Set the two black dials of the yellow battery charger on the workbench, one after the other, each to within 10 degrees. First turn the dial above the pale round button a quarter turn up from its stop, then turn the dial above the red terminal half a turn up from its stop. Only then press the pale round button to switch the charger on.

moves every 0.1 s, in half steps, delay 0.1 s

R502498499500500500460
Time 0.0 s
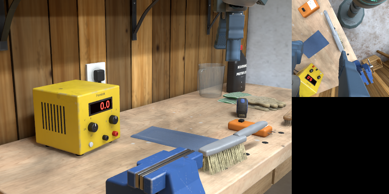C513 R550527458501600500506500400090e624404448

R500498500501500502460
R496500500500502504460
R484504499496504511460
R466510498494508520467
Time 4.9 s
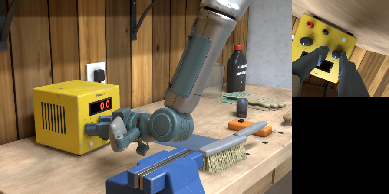C513 R463574473421522557445514418035e559475438

R504496503492500506500
R502496504480502514500
R503492505457506531495
R503490505435510546500
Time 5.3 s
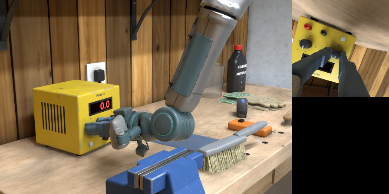C513 R463574473420522555444502417024e559475439

R503488507423516556500
R504488509417520559500
R505490511413522560500
R506492513413522560500
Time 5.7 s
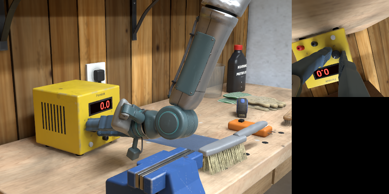C513 R463571474416519551449440439025e559473441

R504494514422522554500
R503496512435520546500
R502498508455514530500
R501498506475508516500
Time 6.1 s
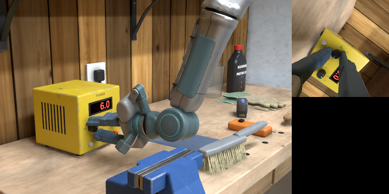C513 R464570476417515554473405485026e559474442

R500498504487504506500
hold
hold
R503498501500500500500
hold
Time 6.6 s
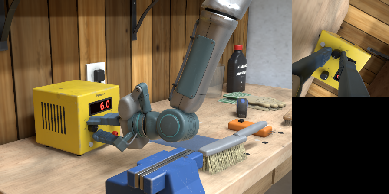C513 R464570476417515554478403493025e559475442

hold
hold
R503496501
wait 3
R503496501500500500510
hold
hold
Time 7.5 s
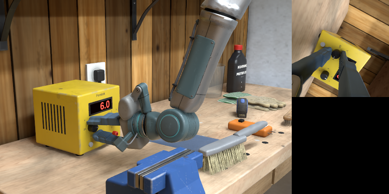C513 R464570476417515554478403492025e559475442

R502498499
hold
R503498496499500498500
R505496497498502496500
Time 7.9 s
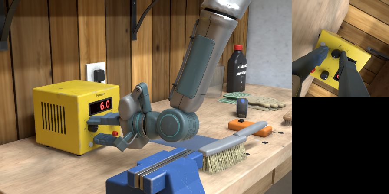C513 R464570476417515554478403492035e559475442

R514492491502500490500
R525488486510496480500
R534488488531488463500
R541492503552480447500
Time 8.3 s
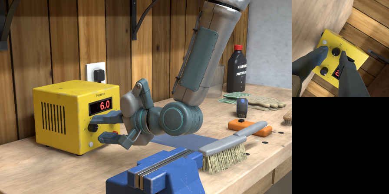C513 R467569474418521553468406487035e560470441

R542498518568474437500
R540502528571472436500
R534506535575472438500
R530508541578472441500
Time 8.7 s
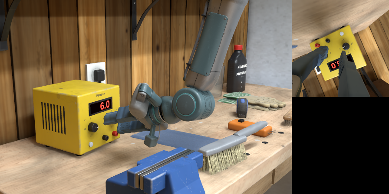C513 R475569478420532551441444441035e563461444

R517512545578476446500
R504516547577480453500
R491516537559488470500
R487512528532496489500
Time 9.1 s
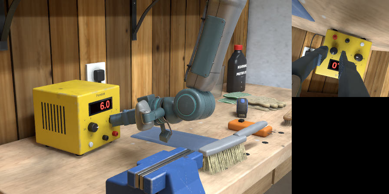C513 R477573487422531555444506417035e563463449

R488504517512500503500
R493498508504500505500
R497498504
hold
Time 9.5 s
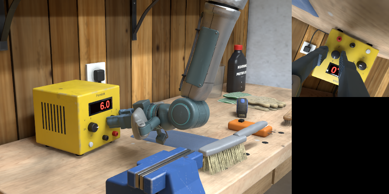C513 R475574490422526557445514418035e561469450

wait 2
R504496503500500500484
R503496505
R503496505
R503496505499500503500
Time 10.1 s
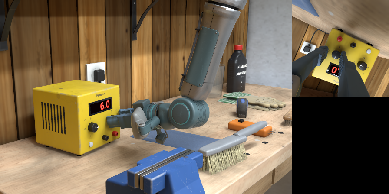C513 R475574491422526557445514418035e561469451

R503496505493502508500
R503494505480502514500
R503490505458508528500
R503488505437514545500
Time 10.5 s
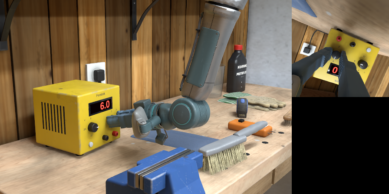C513 R475574491421526555445507417024e561468452

R503486507423520556494
R504486509415524560500
R504488514413528560500
R504490514415530560500
